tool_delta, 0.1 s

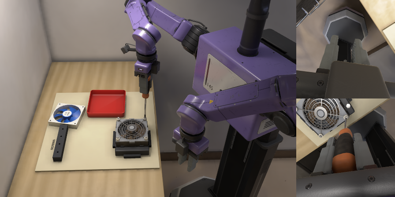R 6 715 927, 0 100 -1, 38 1 92, 30. L 133 765 619, 0 100 0, -68 0 74, 27. Camera 948, 1 64 77, 100 -2 0

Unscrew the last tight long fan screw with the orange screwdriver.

R500500506500500491490 L500500500500500500500
